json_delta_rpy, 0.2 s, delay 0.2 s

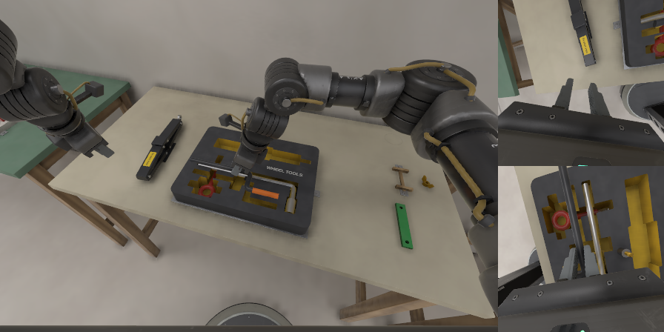R 511 35 119, 10 35 -93, 96 -28 0, 14. L 498 362 218, 37 9 -93, -60 -73 -31, 30. Base. Head 0 50. Camera 127 1 597, 64 0 -77, 0 -100 0

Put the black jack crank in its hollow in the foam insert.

{"right": {"position": {"x": 0.6, "y": -0.2, "z": -9.6}, "grip": 0.00}}
